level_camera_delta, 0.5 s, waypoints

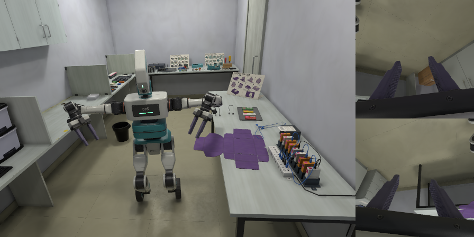R -592 650 1176, 49 82 -31, 54 0 84, 70. L 68 649 1198, -46 82 -35, 61 0 -80, 62. Base. Camera 860, -2 40 91, 100 6 0

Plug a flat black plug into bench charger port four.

R502498502500500500500 L502498503499500500500 B389492586
